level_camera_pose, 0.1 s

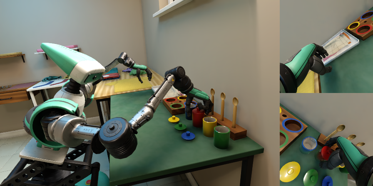R 222 346 677, 0 100 1, 99 0 17, 65, tips 15 7 124, 24 87 125, 6 87 125, -10 41 67, -21 39 59. L 8 287 1138, 18 98 2, -98 18 -11, 41, tips 14 -19 124, 21 -75 125, 4 -75 126, -13 -75 122, -28 -77 109. Base. Camera 1189, -4 31 95, 99 11 0
R555587419500600501599500517065t500500500i500500500m500500500r500500500l500500500 L502572535518598502402518489041t500500500i500500500m500500500r500500500l500500500 B500500500

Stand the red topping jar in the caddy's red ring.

R555587419500600501599500517055t500505500i500496500m500496500 Lm500501500l500501500
